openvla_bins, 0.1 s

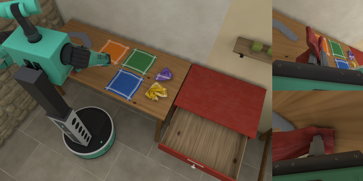R -622 -212 1989, -44 15 88, 68 70 23, 0. L -684 -421 1783, 74 -39 55, 66 28 -70, 5. Base. Camera 2385, -4 -52 -85

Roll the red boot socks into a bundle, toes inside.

128 128 128 128 128 128 1 135 125 131 132 132 125 0 128 128 128
